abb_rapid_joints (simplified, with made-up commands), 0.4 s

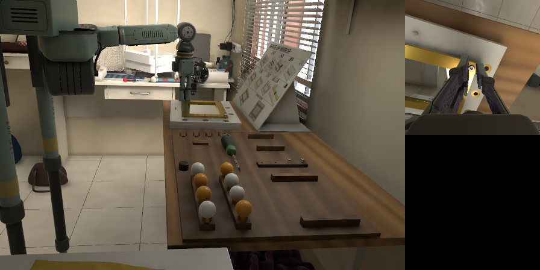R joints -104 98 85 92 82 95 -5, 516 462 54, 0 0 -100, -28 96 0, 12. Torso joints 591. Base. Camera 492 -881 366, 7 94 -33, 100 -6 5
MoveAbsJ [-104.3,98.2,84.8,91.7,81.8,94.8,-4.6], v10, fine, tool0;
g_MoveTo 12.5;
Set_torso [591.4];
Set_base [0.0,0.0,0.0];

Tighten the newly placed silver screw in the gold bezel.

MoveAbsJ [-104.6,100.1,86.8,91.8,79.6,92.7,-48.9], v20, fine, tool0;
g_MoveTo 0.0;
Set_base [-0.2,0.0,0.0];
